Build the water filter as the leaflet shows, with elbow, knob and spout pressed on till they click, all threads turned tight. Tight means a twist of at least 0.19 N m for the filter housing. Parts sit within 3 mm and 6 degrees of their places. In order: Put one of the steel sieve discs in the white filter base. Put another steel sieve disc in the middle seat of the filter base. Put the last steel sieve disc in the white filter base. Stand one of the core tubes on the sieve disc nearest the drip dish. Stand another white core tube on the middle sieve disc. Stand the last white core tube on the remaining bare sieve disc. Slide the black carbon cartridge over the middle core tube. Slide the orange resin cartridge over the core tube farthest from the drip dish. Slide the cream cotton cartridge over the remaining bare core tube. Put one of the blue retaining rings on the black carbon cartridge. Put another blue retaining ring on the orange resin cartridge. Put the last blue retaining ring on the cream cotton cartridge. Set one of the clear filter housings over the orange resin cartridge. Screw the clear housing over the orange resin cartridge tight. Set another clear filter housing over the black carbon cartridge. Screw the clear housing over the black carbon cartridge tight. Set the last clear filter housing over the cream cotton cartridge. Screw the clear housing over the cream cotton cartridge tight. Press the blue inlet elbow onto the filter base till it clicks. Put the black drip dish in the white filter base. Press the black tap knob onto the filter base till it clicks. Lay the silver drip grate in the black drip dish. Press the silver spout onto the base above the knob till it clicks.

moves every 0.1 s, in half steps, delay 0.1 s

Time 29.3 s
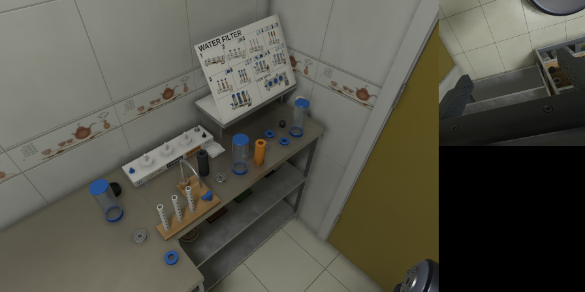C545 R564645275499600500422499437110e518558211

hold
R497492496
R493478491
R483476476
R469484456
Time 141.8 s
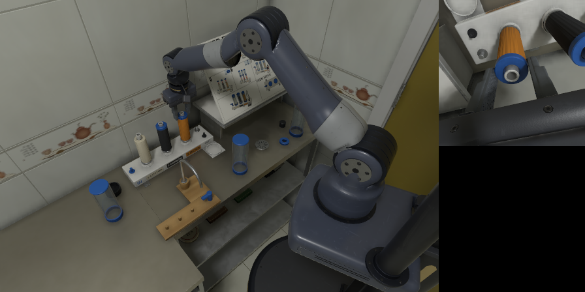C545 R465663458494599508422500438046e527565408

hold
R502488498
R502470498
R506452497500498500500
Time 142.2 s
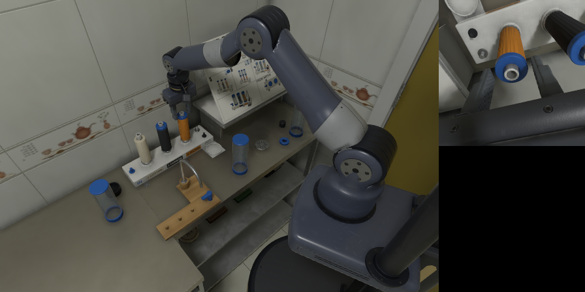C545 R465660458494599508422500438050e528564407

R509440493500496500500
R528446485498492500500
R557462475498484500500
R584480470498478498500
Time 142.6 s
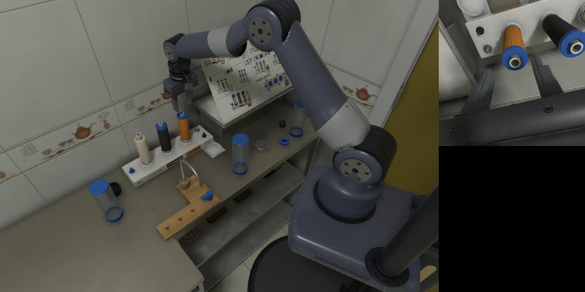C545 R469650456493600507425500434050e532558405

R597496467498474498500
R600508470498474498515
R604514474498474498500
R601518478498474498500
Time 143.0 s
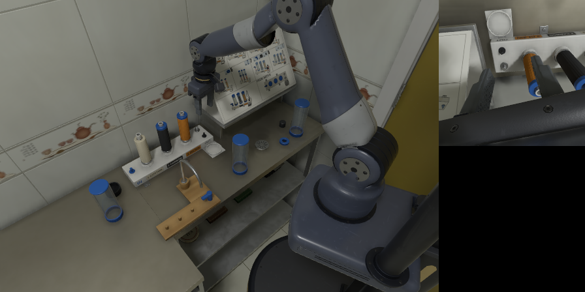C545 R493651449493600504441500419059e547545399

R603522482498472496500
R602526486498474496500
R602528490498474496500
R603530494498474496500
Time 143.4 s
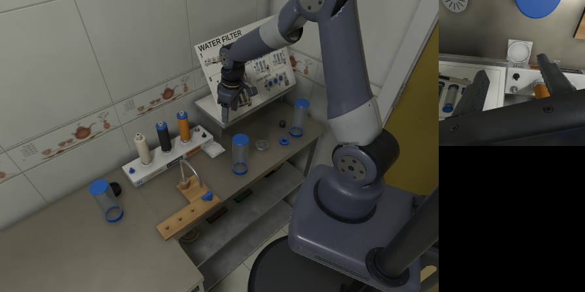C545 R515657445495600502459500409065e557540397

R601532500500474496500
R600534506500474498500
R597536512498474496500
R599540518498474496500
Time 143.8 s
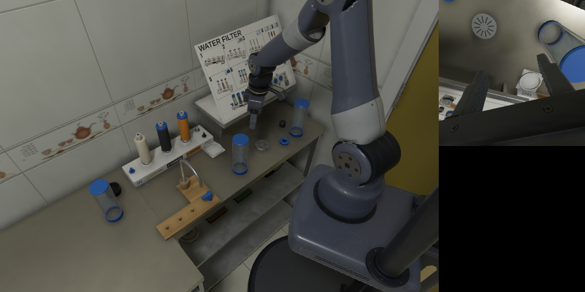C545 R534663446495600501475500403065e562539399

R594544526500474496500
R589548533500474496500
R582550538500474496500
R575556545500472496500
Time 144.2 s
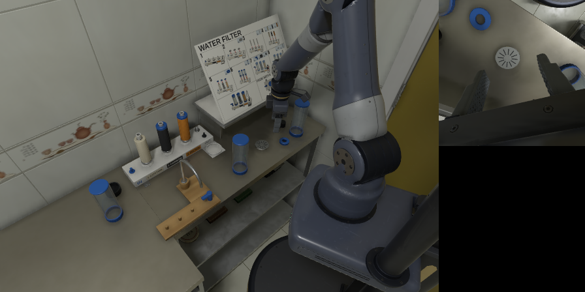C545 R554673452498600499495499400065e568542409

R565564548500472496500
R546572540502478496500
R523578523502486498500
R507572509500492498500
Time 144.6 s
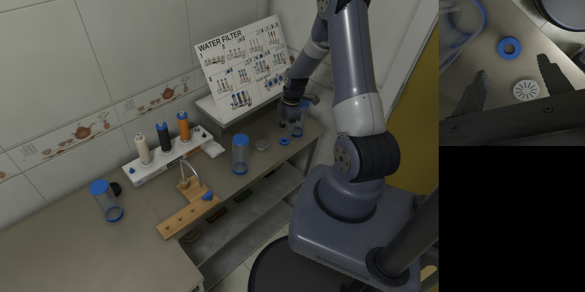C545 R567691461499600500514500401065e573556427

R502554502
R500536498
R500520500502500500500
R500510500
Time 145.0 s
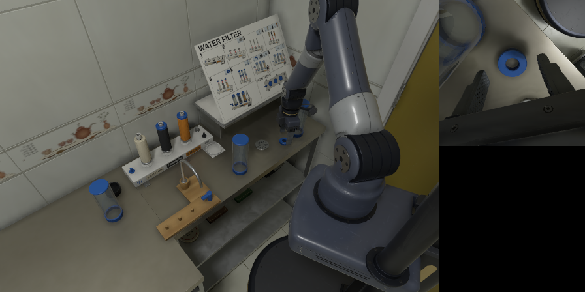C545 R567699461500600499515499401065e572562432

hold
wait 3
R498498498
hold
R498500498
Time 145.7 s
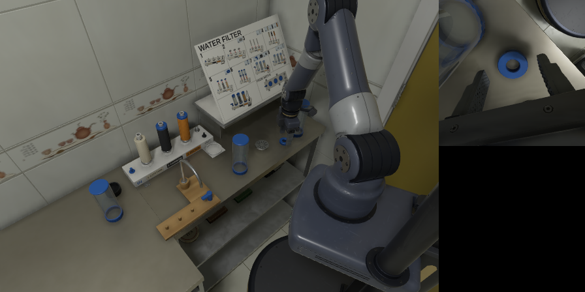C545 R567700462500600500515500401065e572563433

hold
hold
hold
R498510498
R498522498
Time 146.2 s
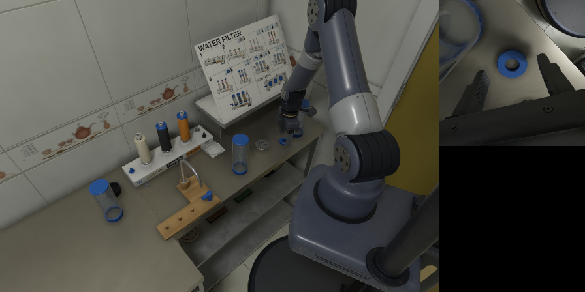C545 R566701461500600500515500401065e571563433

R498524500
R500518500
R500510498
hold
